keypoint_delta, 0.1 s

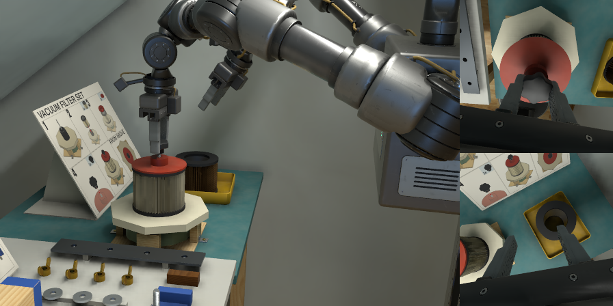R -41 300 1419, -50 84 22, 40 0 92, 60. L -143 353 1194, 0 100 0, 27 0 96, 35. Base. Camera 575, 1 29 96, 100 -4 0

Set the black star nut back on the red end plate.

R500500500 L500505500497500491502500510 B500500500
